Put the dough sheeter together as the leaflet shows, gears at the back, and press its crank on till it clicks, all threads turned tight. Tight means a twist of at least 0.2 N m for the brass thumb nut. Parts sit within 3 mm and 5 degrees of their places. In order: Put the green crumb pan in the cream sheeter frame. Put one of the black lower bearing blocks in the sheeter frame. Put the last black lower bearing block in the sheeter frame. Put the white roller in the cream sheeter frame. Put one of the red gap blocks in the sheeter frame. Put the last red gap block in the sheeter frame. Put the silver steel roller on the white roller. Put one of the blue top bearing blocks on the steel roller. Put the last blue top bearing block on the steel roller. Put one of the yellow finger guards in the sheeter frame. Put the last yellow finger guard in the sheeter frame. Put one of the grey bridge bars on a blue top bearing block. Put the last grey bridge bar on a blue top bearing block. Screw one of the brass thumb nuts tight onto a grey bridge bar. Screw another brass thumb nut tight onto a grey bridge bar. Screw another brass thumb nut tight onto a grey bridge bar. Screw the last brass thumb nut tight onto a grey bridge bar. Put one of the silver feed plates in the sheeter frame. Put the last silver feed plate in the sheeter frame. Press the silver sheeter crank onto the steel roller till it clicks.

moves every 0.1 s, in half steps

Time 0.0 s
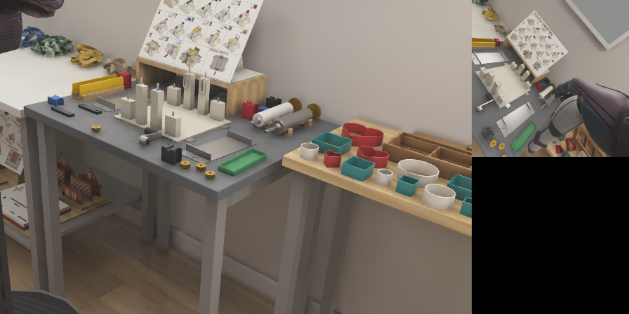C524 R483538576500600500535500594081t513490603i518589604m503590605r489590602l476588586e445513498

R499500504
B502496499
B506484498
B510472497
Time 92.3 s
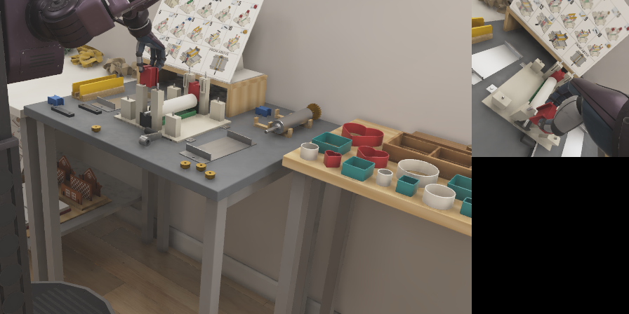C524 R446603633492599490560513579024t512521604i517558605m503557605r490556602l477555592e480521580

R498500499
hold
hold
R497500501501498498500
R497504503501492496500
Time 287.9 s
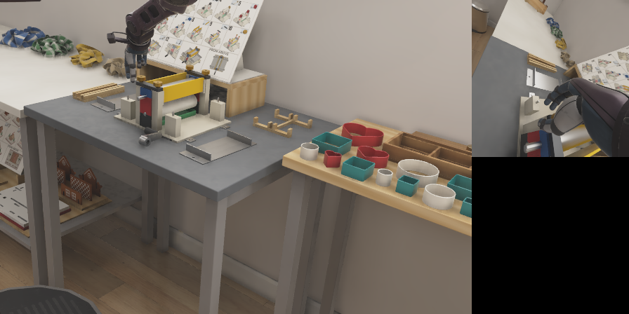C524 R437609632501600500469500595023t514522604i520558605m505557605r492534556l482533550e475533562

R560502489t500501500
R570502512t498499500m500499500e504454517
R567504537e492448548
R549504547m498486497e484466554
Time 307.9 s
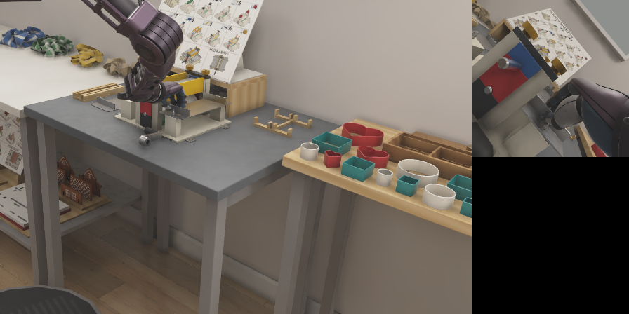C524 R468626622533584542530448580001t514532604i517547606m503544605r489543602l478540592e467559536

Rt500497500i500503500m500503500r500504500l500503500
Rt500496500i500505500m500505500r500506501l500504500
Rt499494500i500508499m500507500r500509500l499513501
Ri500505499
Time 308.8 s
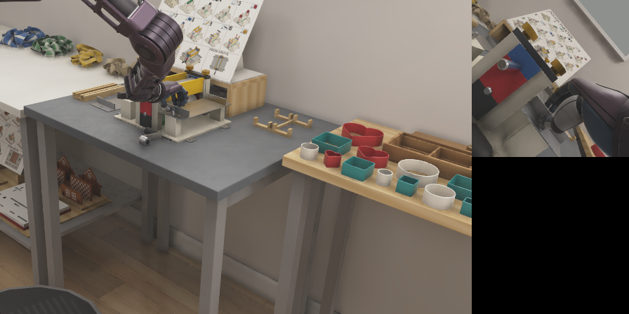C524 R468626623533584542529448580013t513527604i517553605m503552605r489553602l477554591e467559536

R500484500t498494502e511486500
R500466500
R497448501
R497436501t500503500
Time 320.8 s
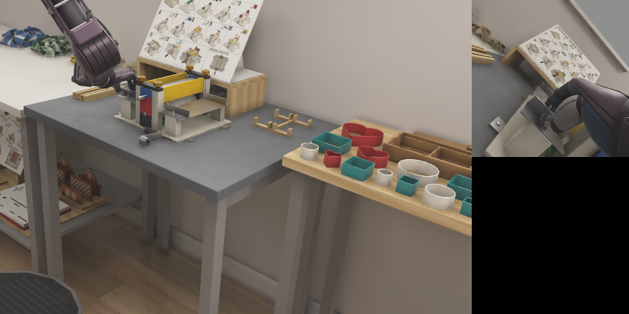C524 R431626651535582544540444572009t514528603i518551606m503549605r490549603l478548591e430575557

R497462501
R499438502t499500501i500502500m500503500r500505500l499505500
R499428502l499506500e529476492
R497436501r500504499
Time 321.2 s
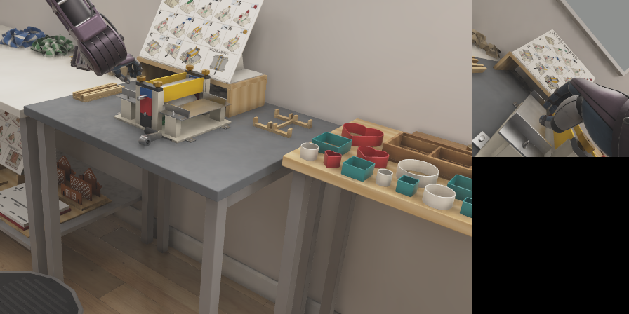C524 R431613651535582544540444572013t513526604i518552606m503551605r490553603l477552591e434572555

R497454501r500501499l500503501
R499476502
hold
R497498501
hold
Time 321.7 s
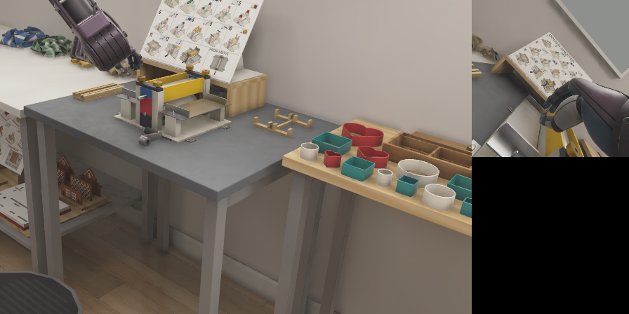C524 R431609651535582544540444572013t513527604i518552606m503552605r490553602l477554592e436570555

hold
Rt500499500i500502500
Rt500491502i500511502m500506501r500496498l500499499
Rt500478502i501524502m501518503r501485487l503490495
Rt500469500i502528500m501526502r502479469l505481482
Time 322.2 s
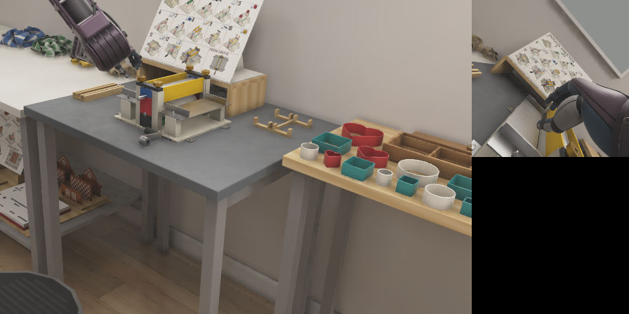C524 R431609651535582544540444572040t513514607i518569608m503563608r490543594l479548589e436570555

Rt500471497i502526496m502527500r502486464l505479467
Rm502522497r501496468l502489467
Rl501497478
Rr500500495
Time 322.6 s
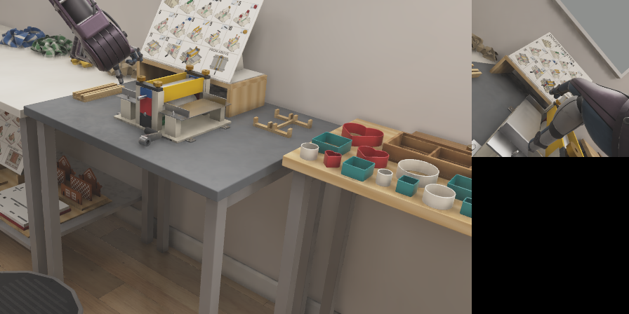C524 R431609651535582544540444572081t513490603i520587605m506588605r492534557l482532554e436570555

Rr500500498l501500498
Rr500500498l500500498
Ri500502499r500500498
Rr500500499
Rl500500499
hold
R498494499t500513501i500494500m500491500l500501499
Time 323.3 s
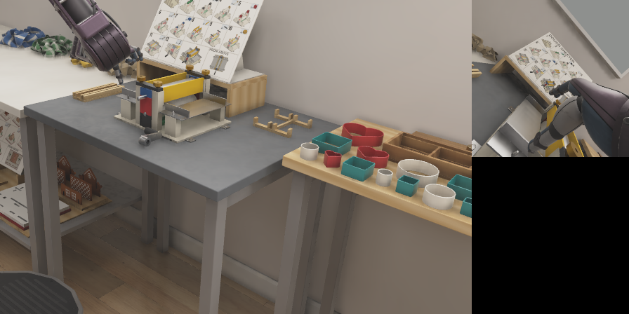C524 R431609651535582545540444572081t513490603i520586605m506589605r492533556l482532551e436570555

R498476493498496499500t500517501i500490500m500488500
R500462483496490500500m500488500
R501468464491480501500t500512500i500491499m500488500
R502482449487470501500t500514500i500490500m500488500
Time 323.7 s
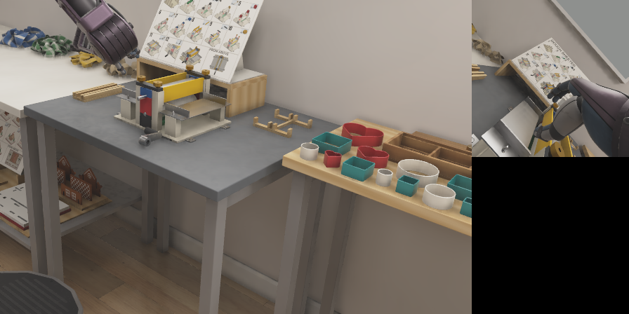C524 R431603645530585544533448579053t513508604i520573605m506574605r492533556l482533550e441565550

R503498441485464501500t500515500i500489500m500488500
R501510441485464501500t500512500i500488500m500488500
R503514443483464500500t500503500i500488500m500488500
R504516446483464500500t500502500i500495500m500495500
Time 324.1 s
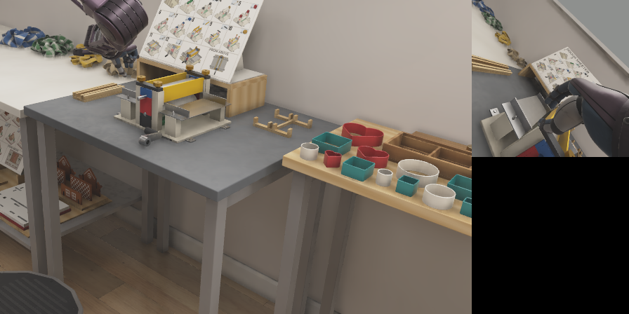C524 R432605633519589540510457590026t513520604i520559606m506559605r492533556l482533550e448551539

R507516447485464501500t500502500i500495500m500495500
R511516449484464502500t500504499i500498499m500499499r500500499
R512514453482464502500t501500500i500498500m500499500r500501500
R513516456483464500500t500505499i500497499m500497499
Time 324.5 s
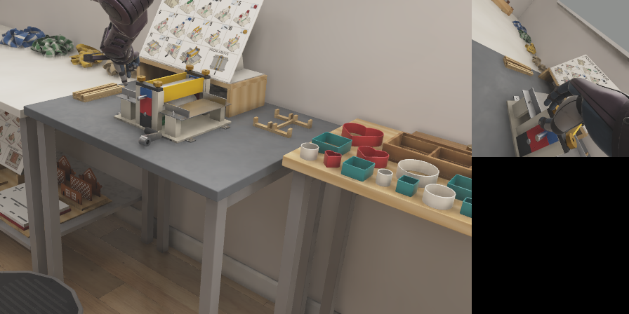C524 R434608622509594533486468594021t513523604i520556605m506557605r492534555l482533550e451539533

R515516461485464501500t500499500i500500501m500500501
R518516464484464502500t500505499i500498499m500498499
R519514469484464502500t500499500i500501500m500500501
R521514474485466501500t500499501
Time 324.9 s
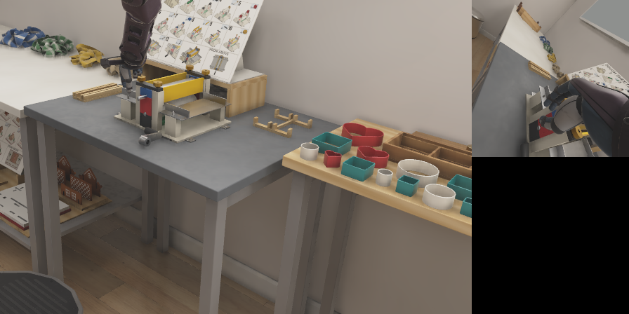C524 R437611614501597525465477591017t513525604i520554605m506555605r492534556l482533550e455530535

R526514478485468501500
R529516481483466500500
R532518484483464500500e518480548
R535520486483464500500e512496541
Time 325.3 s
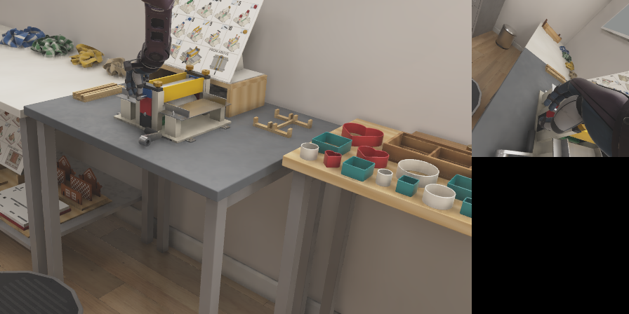C524 R444615609496599513441487579020t513523605i520556605m506556606r492534556l482533550e460523544

R537526488481464499500e508514542
R534536490483464500500
R532556489483466500500
R527572491487470499500
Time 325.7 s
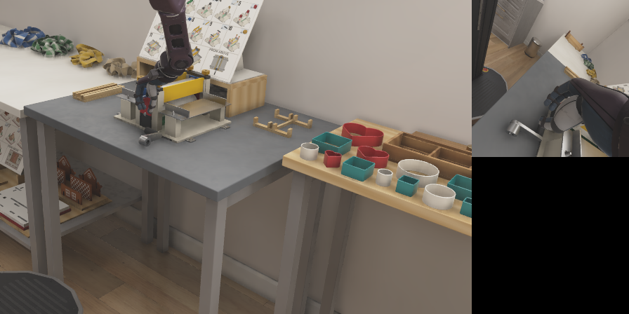C524 R452625606494600500423495563020t513523605i520556605m506556606r492534556l482533550e461528554

R517568496492482499500
R504552500496492500500
R498528499498498499500
hold
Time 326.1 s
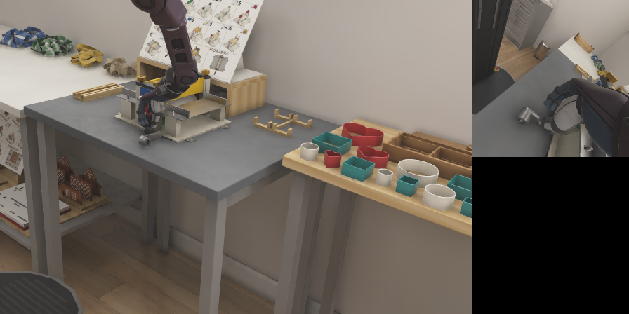C524 R453634606493600497419496558020t513523605i520556605m506556606r492534556l482533550e459537563

R498500499
hold
hold
R500520500499502497500
R500540500499504497500
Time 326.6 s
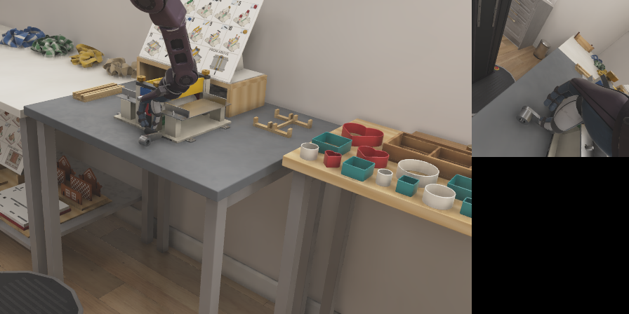C524 R453636606494600497419497559020t513523605i520556605m506556606r492534556l482533550e459538563

R498548499
R497540501
R497524501
hold
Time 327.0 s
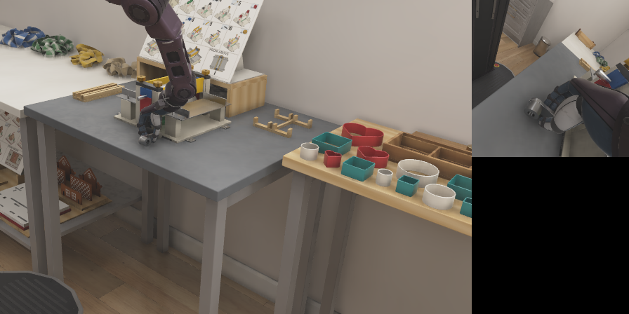C524 R453644606494600497420498560020t513523605i520556605m506556606r492534556l482533550e456545566

R498500499
hold
hold
Rt500506500i500496501m500494500
hold
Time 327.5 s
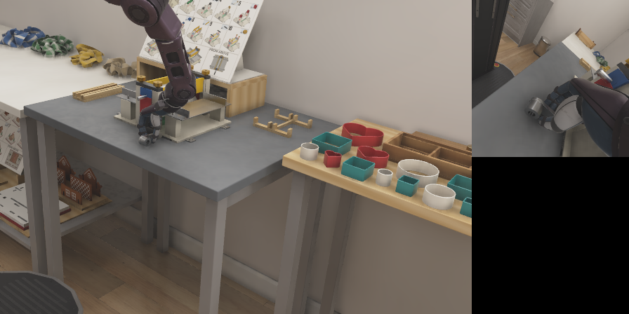C524 R454644606495600497420498560016t513526605i520554606m506553606r492534556l482533550e456546566

Rt500506500i500495500m500494500
Rt500506499i500493499m500494499
Rt500505500i500493500m500494500
Rt500505500m500494500
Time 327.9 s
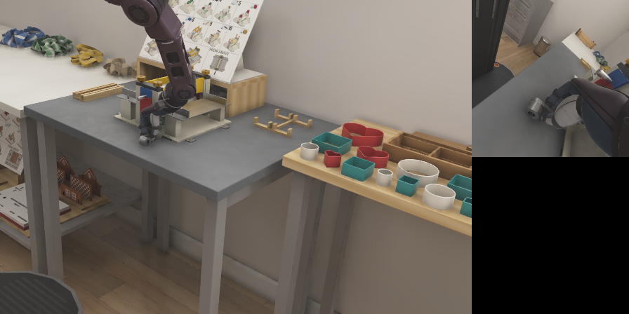C524 R453644606495600497420498560004t513531605i520547606m506547606r492534556l482533550e456545566

Rt500499500i500494500m499500499
R498500499t500507497i499497498m499496497r500500499
Rt501514495i498494497m499493496r500500497l500500498
Rt502520492i498493496m499491496
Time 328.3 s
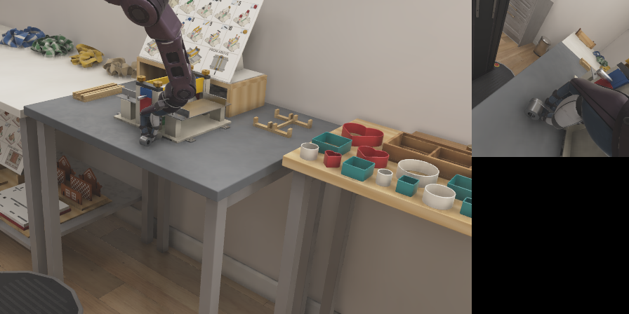C524 R454644605495600497420498560002t512532604i519546605m505546605r492534554l482533549e456546566

R496490500l501500498
R494472500501496498500i499492497m499491496r500500498l501501498
R486462497503488499500r500500498
R475464493503476497500i498491496m500490495r500500498l500500498
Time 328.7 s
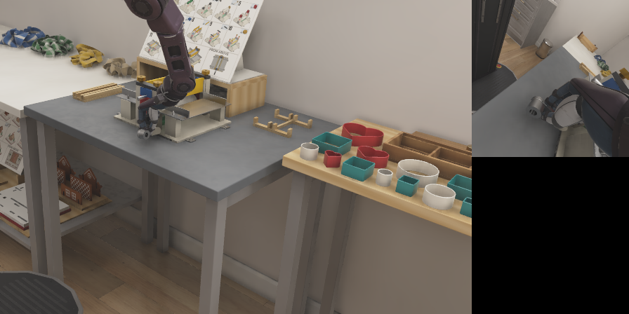C524 R452639605496600498416498555001t513533604i520546606m504546606r492534552l482534547e458541564

R466472489504466495500
R464478488506462496500r500500498l500500498
R465480491506462496500
R467480492506464496500
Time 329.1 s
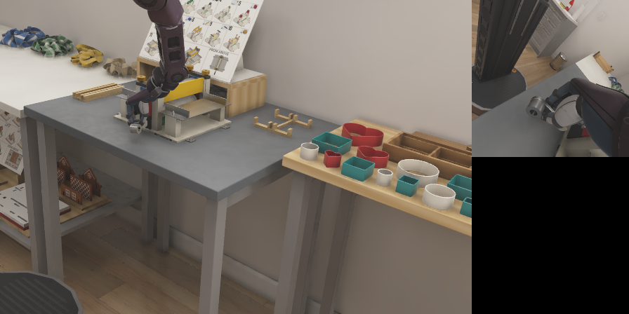C524 R445634603500600501405500531001t513533604i520546605m505546606r492534550l482534545e460536563

R466480493503464497500r500501498l500501498e504490495
R468482494504462495500e502494494
R471482497506462496500e501494496
R471480502506464496500e502492505
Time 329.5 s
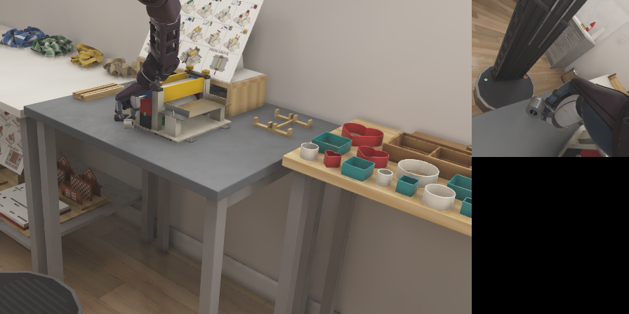C524 R439631602502600505400502504001t513533604i520546605m505546606r492535548l482535543e460534563

R473480503504464495500r499501499e502494505
R474480505504464495500e502494507
R478482507506464496500
R480482512506462496500
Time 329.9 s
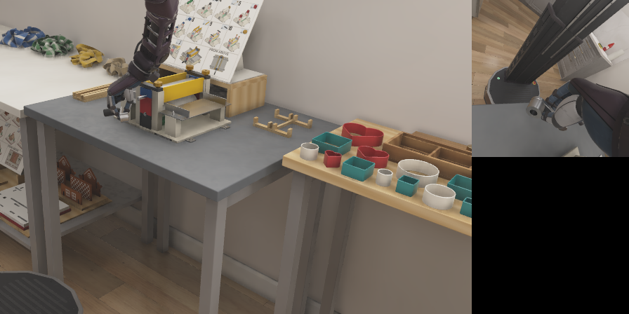C524 R434627603504599510403506478001t513533604i520546605m505546606r491536547l482535543e461532564

R483482515504462495500
R486480518504464495500
R491480522504464495500
R494480528506464496500
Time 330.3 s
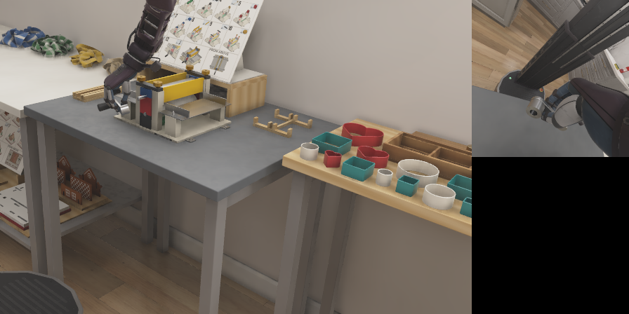C524 R432623607504599514413511452001t513533604i520546605m505546606r491536547l482535543e461530570

R497482531506464496500
R498482533504464495500
R498482533504464495500
R498482533506464496500
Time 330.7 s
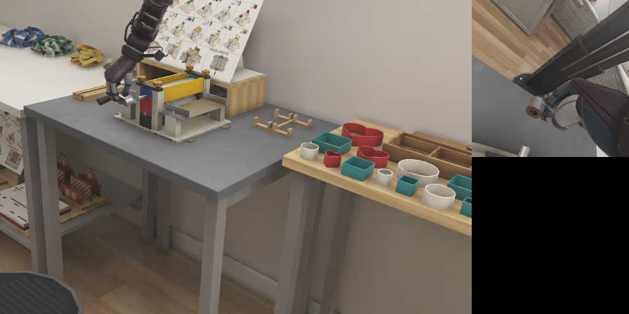C524 R432619614503598519429515432001t513533604i520546605m505546606r491536547l482535543e461528578

R496492526503470497500
R497506518503478497500
R498510510501488498500
hold
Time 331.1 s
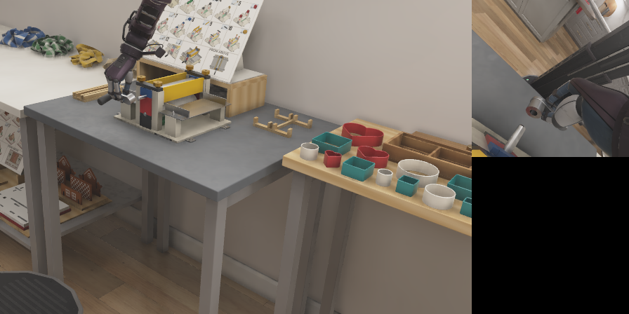C524 R432620618501598521439517423001t513533604i520546605m505546606r491536547l482535543e459528584

hold
R496500499t501517493i498490496
hold
hold
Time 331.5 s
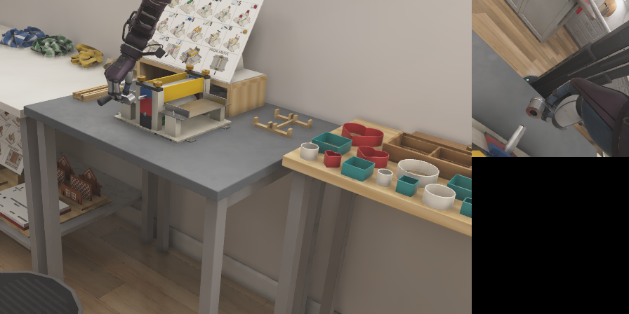C524 R432621618501598521439517423001t512533604i520546605m505546606r491536547l482535543e459529584

hold
R503498503496498511500
R508498507491496524500
R507500509488496532500
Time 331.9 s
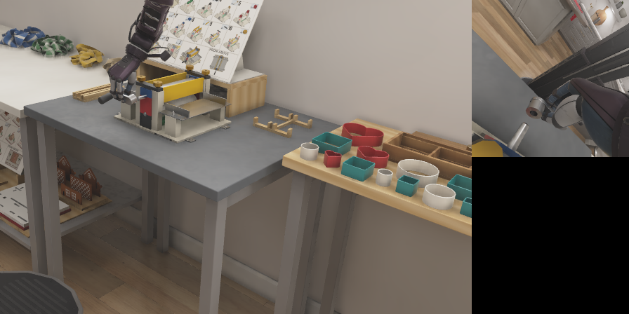C524 R433620619490598516439507421001t512533604i520546605m505546606r491536547l482535543e459530584

R507500509488496532500
R507500509489496530500
R505498508489496528500e483520532
R502498505494498517500e489510524
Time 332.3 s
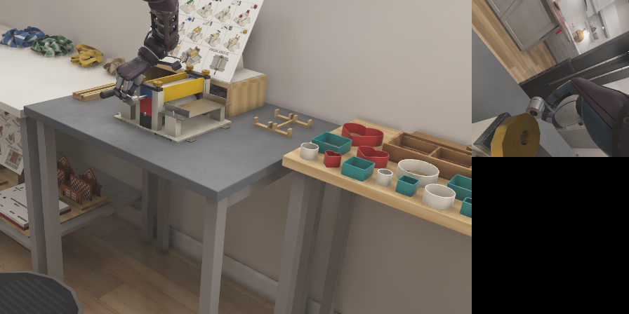C524 R434620620470595508441489420001t512533604i520546605m505546606r491536547l482535543e455536589

hold
R496500499500500500500
hold
R498498499
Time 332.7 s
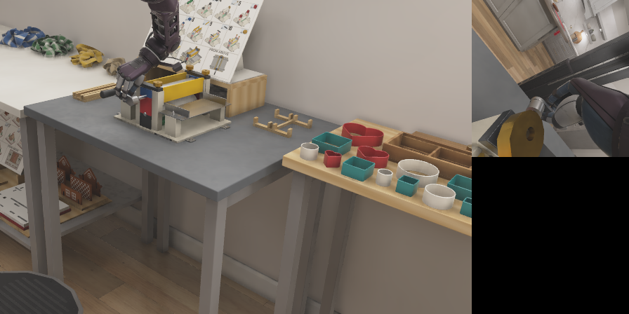C524 R434621620468594507442487420001t512533604i520546605m505546606r491536547l482535543e455536591

R497498501504502501500
R499496502507506503500
R499494502512508502500
R499494502512508502500
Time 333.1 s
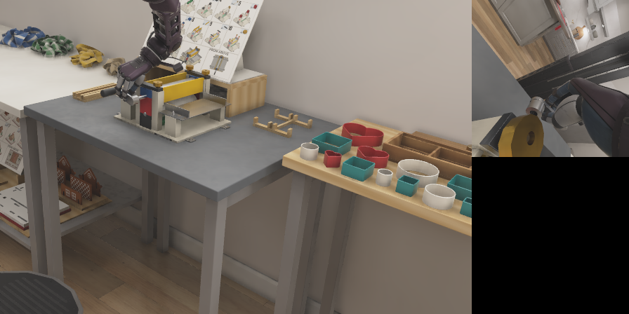C524 R434620621467593515439491421001t512533604i520546605m505546606r491536547l482535543e456536588

R502496505507506503500
R503498508
R503498508
R503498508503498499500
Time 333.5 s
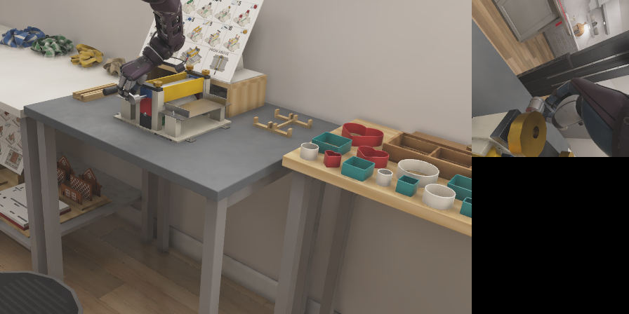C524 R436620622466593517438492422001t512533604i520546605m505546606r491536547l482535543e456536587

R506498507503496497500
R506498507503496497500
R503498508503498497500
R503498508503500497500
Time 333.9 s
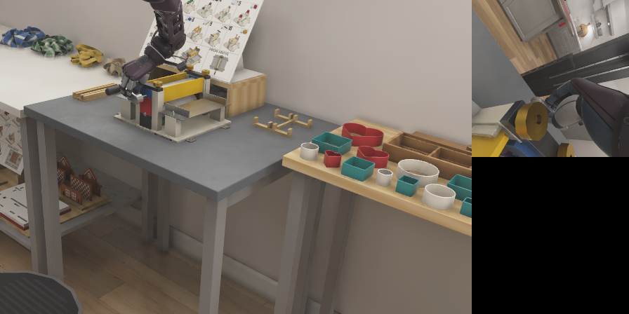C524 R437620624468593519439495421001t512533604i520546605m505546606r491536547l482535543e456536588

R502498505503502497500
Ri497489495
R499498502
hold
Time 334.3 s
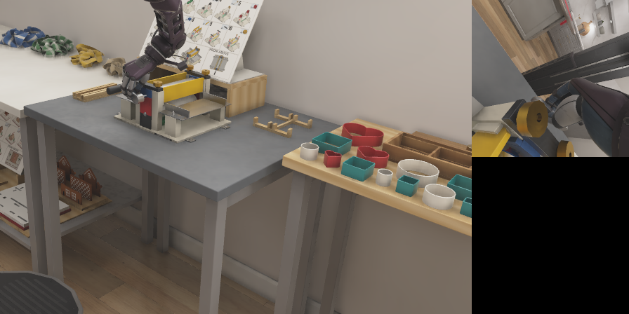C524 R437620625469593520438496421001t512533604i520546605m505546606r491536547l482535543e456536588

hold
R499500502504498495500
R500500504510496491500
R502498507513490488500
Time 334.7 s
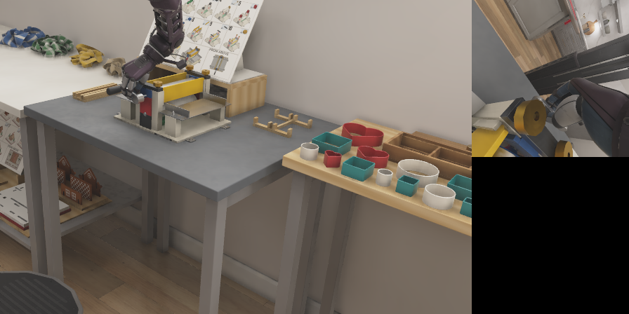C524 R437620625472593523440502420001t512533604i520547605m505546606r491536547l482535543e457535587

R503498508513486488500
R505498508509490493500
Rt501515494m500489494
hold
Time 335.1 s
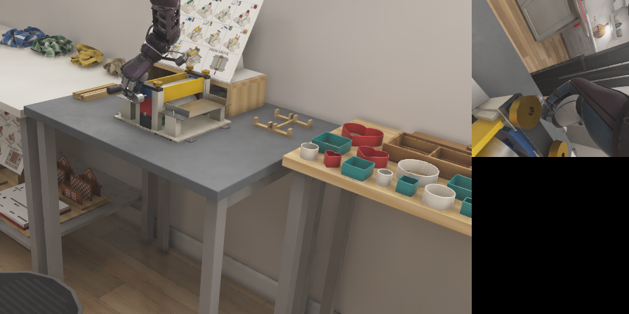C524 R438620625474593526445508417001t513534604i520548606m505547606r491536547l482535543e457533586

hold
R507500509504490495500t500514494i497485494m499490495
R508500512507482494500
hold
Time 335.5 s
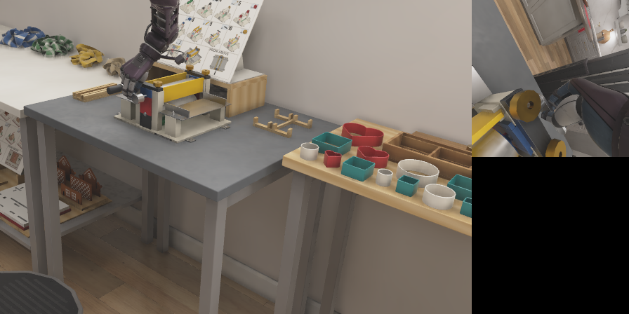C524 R438620625473593526452511413001t514535604i519549606m506547606r491536547l482535543e457533587

R506500511503496497500t499513495i499486495
hold
hold
hold
